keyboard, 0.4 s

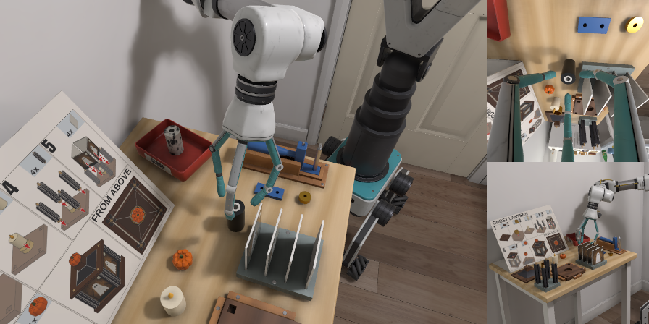R -14 517 337, -15 94 -31, 71 -11 -69, 58, tips 0 -36 200, 30 18 199, -30 17 199. Base. Camera 598, 0 77 64, 100 0 0

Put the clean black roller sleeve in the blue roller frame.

> f22 s1
